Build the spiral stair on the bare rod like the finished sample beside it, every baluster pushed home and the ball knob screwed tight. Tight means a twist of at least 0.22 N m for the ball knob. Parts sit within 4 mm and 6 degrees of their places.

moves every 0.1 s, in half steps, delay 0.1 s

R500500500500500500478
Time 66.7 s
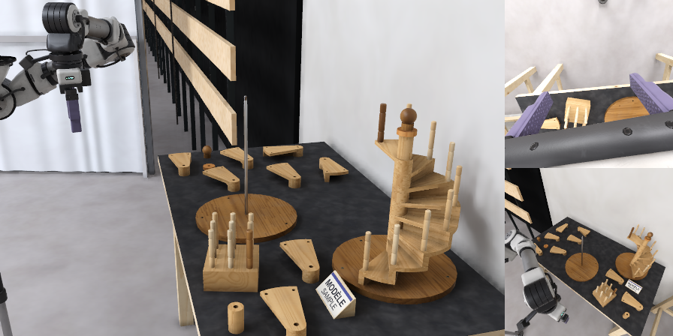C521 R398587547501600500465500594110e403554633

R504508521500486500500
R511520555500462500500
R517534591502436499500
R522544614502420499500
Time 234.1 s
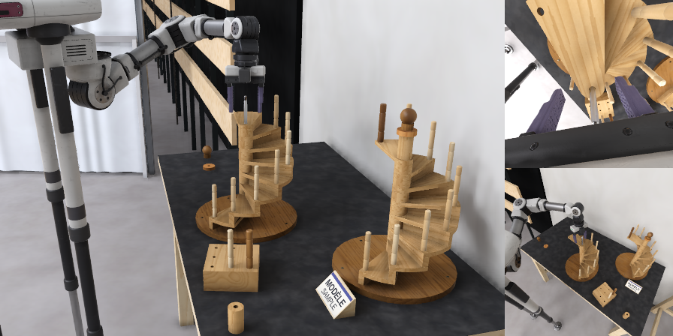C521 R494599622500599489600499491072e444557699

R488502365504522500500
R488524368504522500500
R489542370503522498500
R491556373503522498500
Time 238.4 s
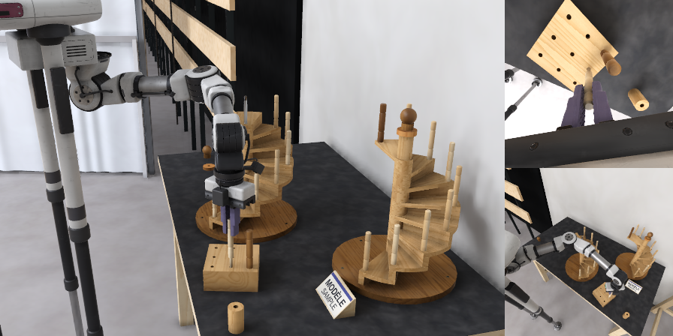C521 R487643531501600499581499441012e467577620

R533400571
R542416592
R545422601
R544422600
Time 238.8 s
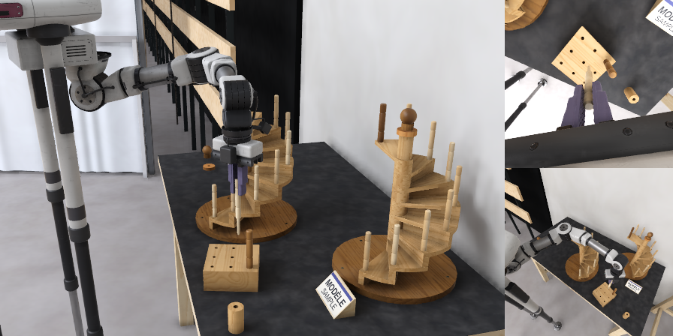C521 R493624546501600499581499441012e467567635

R544422600
R544422600
R544424603
R539426606e485476573
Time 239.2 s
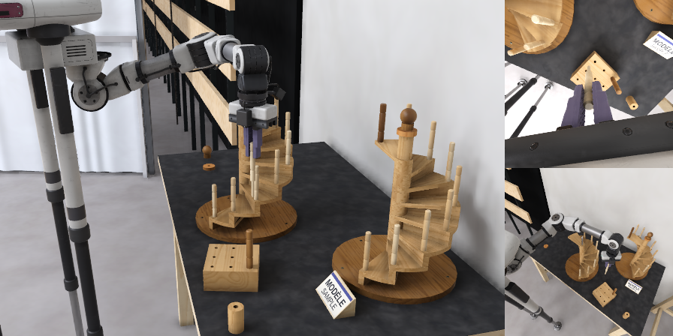C521 R502608566501600499581499441012e465559650

R535430611
R528434615
R520438618
R510444621
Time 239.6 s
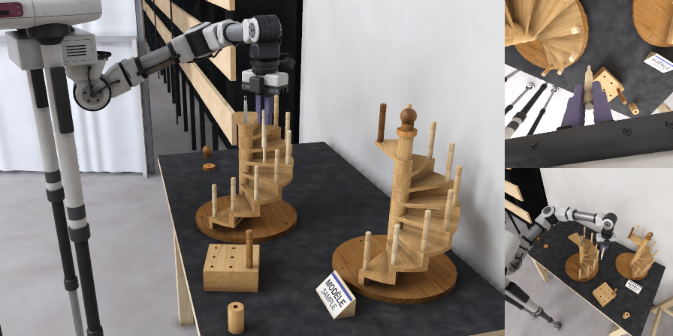C521 R508594588501600500581499441012e461554665

R505450624
R498456627
R493460627
R487466629
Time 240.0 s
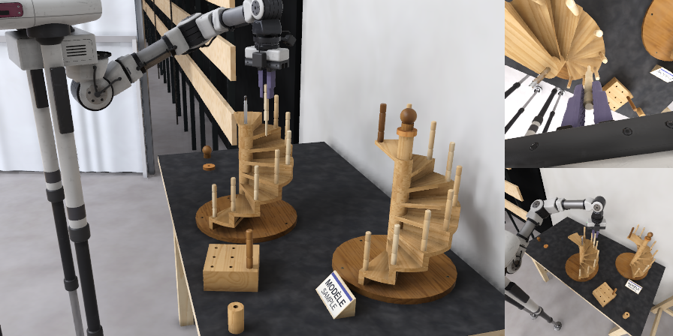C521 R508584613501600500581499441012e452551683

R485468630e449500580
R483470629
R484470628
R486486606
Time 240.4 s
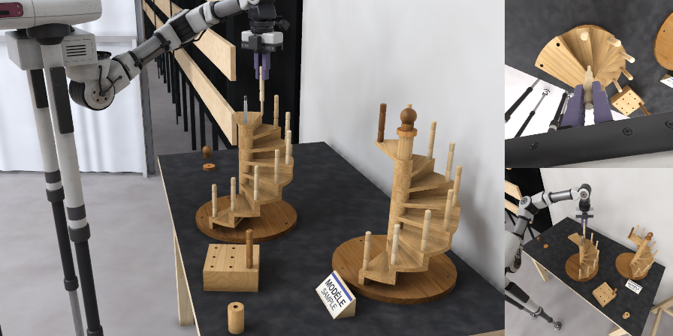C521 R505578639501600500581499441012e441550698

R491514572
R496528538
R498520515
R499506503
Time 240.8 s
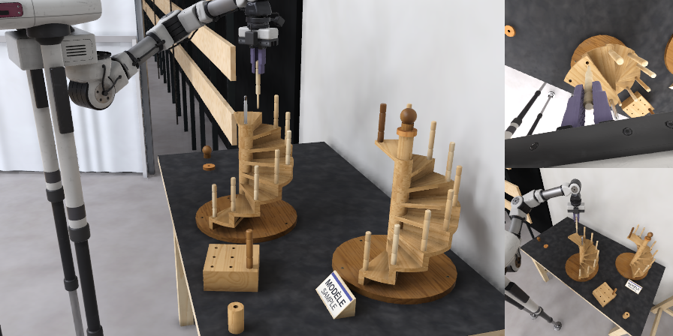C521 R504580652501600500581500441012e436553704

hold
hold
R503510501
R503518501
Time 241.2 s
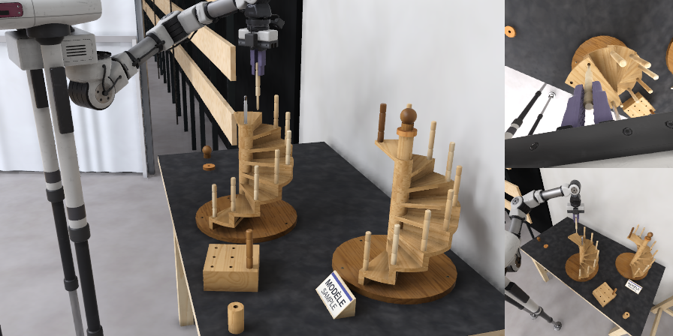C521 R504580652501600500581500441012e436553704

R501526502
R500528500
R500536500
R500544500
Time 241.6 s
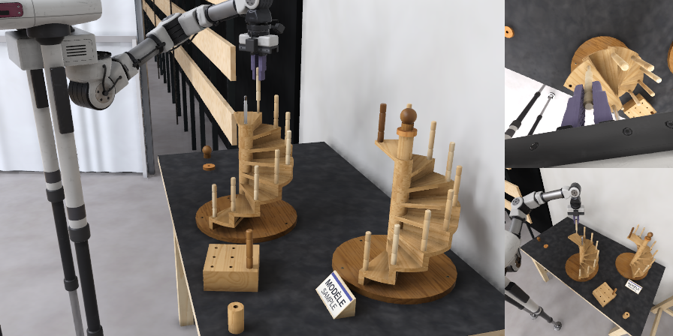C521 R504586652501600500581500441012e436555706

R500542500
R500534500
R500524500
R500520500
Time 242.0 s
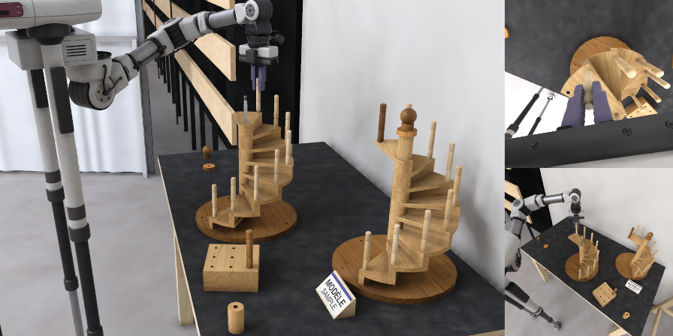C521 R504593652501600500581500441012e436559707

R500512500
hold
hold
R500508500500500500524
hold
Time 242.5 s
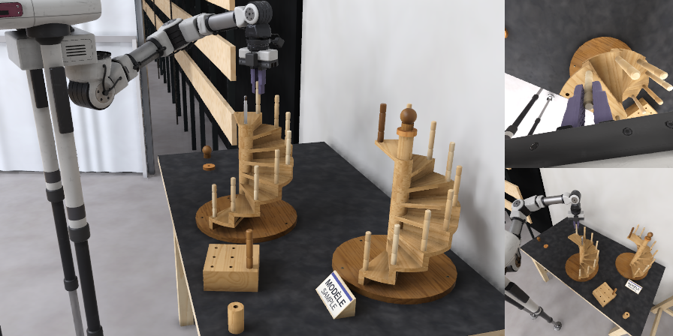C521 R504594652501600500581499441012e436559708

hold
hold
hold
hold
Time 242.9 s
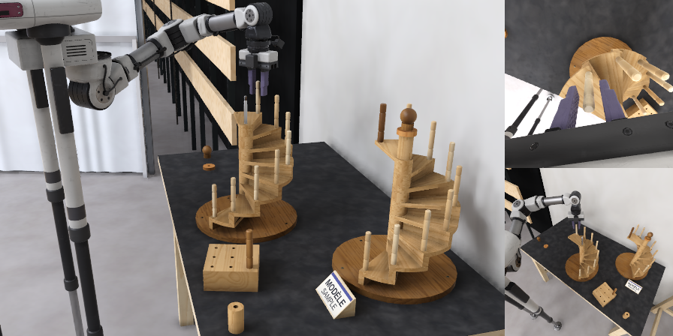C521 R504596652501600500581500441036e436559708

R500478500e502496496
R502442499e503480486
R499420477
R495426437
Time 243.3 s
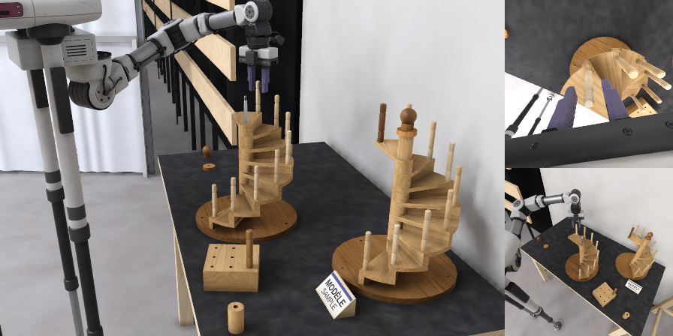C521 R504588652501600500581499441036e437556705

R493454396
R494486374
R494514367
R494532367
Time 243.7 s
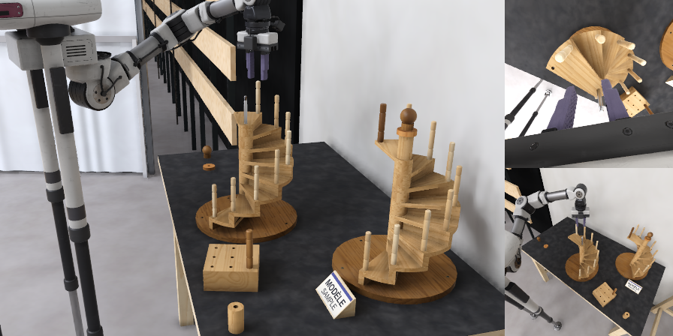C521 R503581632501600501581500441036e445550692

R492546368
R492556372
R493562377e549524428
R494568378
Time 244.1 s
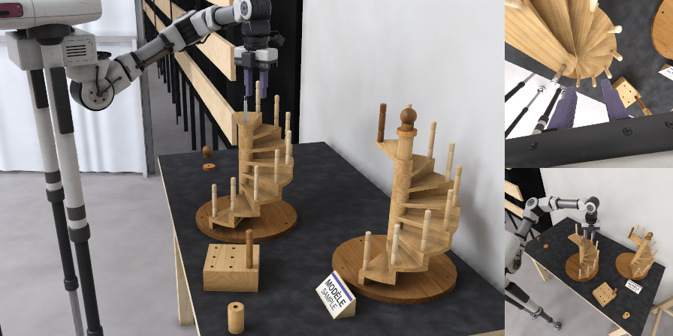C521 R501590606501600501581500441036e455552678

R494570378
R493572381
R493570381
R493572381
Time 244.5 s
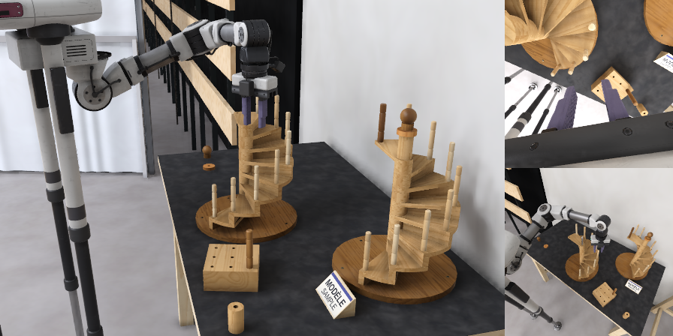C521 R500604582501600500581500441036e463558660

R493572381
R493572381
R495570380
R495570380
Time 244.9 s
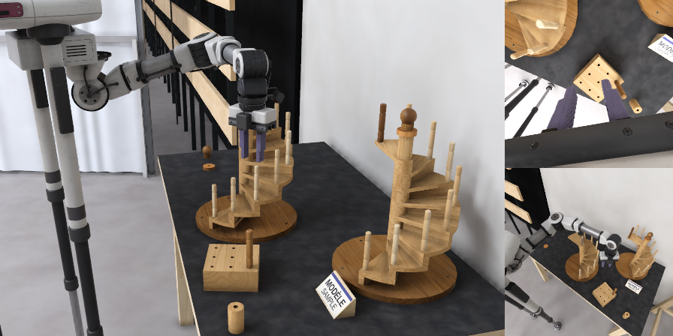C521 R499618558500600500581500441036e467565639

R494572383
R495576387
R497576412
R499574446
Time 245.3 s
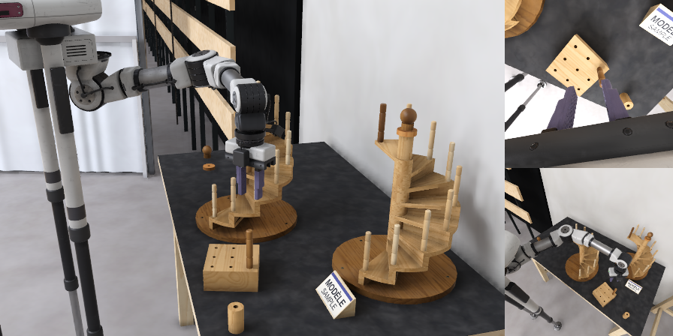C521 R498633534500600500581500441036e466575617

R502558480497500499500
R501530494
R503508501
hold
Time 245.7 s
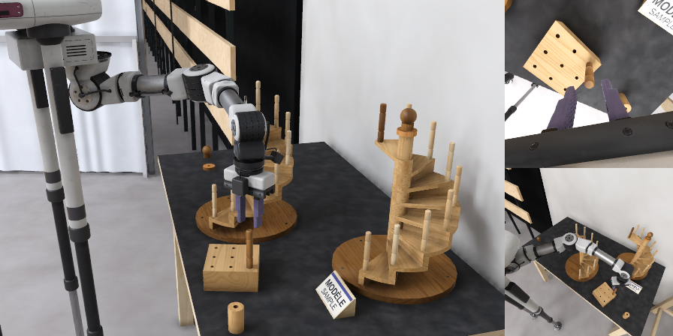C521 R498643530500600499581499441036e465579614

hold
R500528500
R499556498
R499570498
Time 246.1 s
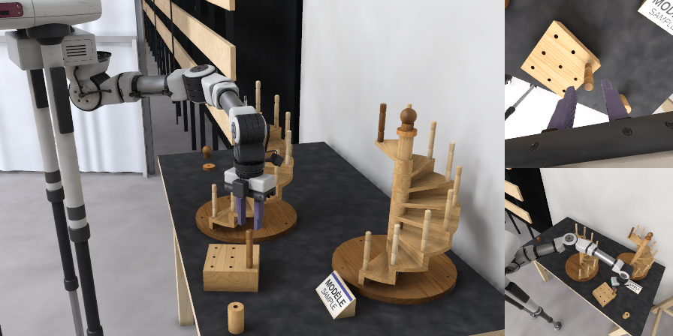C521 R498648530500600499581499441036e466582614

R501558497
R500534500
hold
hold
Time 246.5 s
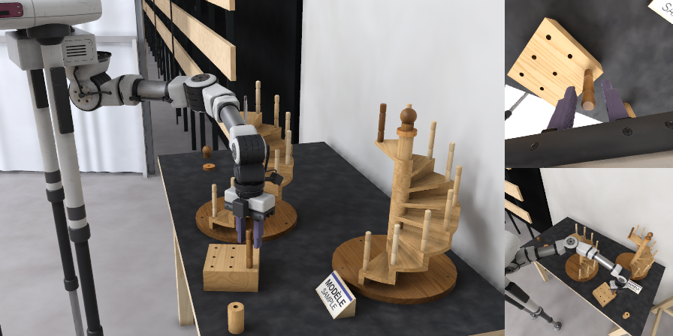C521 R498656529500600499581499441036e466586614

hold
R501500502500500500464
hold
hold
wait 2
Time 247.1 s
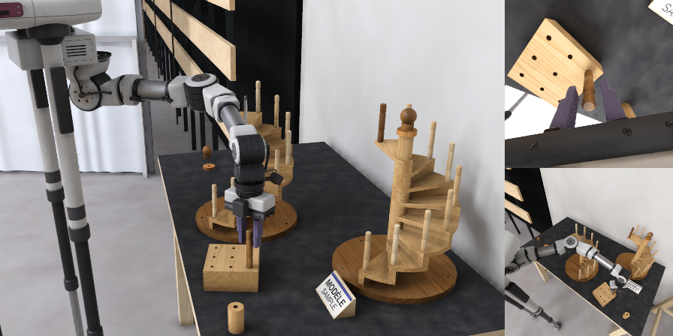C521 R498655530500600499581499441018e466586614

hold
R500478500
R499442503
R493414526
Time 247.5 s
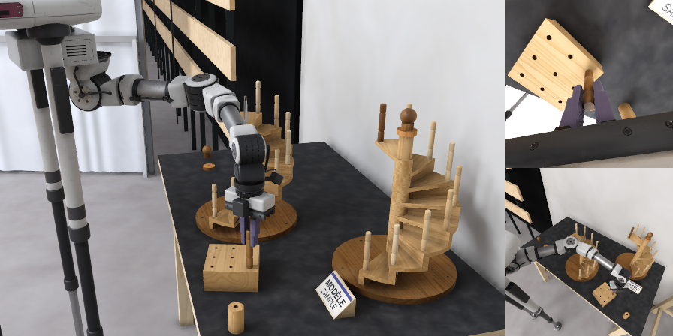C521 R498653530500600499581499441015e466583614

R481412564
R474420597
R471430615e513452625
R468436622
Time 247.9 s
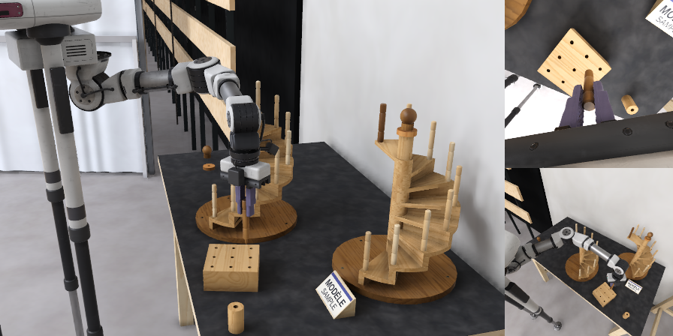C521 R494636543501600499581498441015e468572634

R467438623
R466438621
R467438623
R467438623
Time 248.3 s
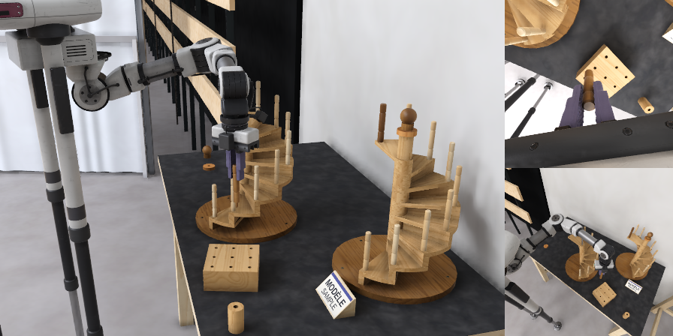C521 R487624567501600499581498441015e465563659

R467438623
R467438623e449472613
R468438622e442478610
R472438624e435484607
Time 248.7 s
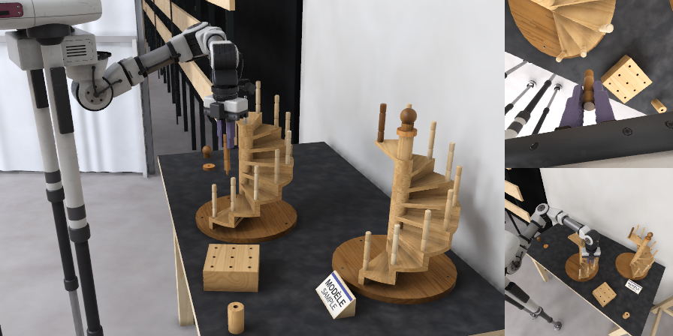C521 R481612592502600499581498441015e455557682

R477438624e431488600
R485436626e427494594
R497436625e428498584
R510438624e430502573
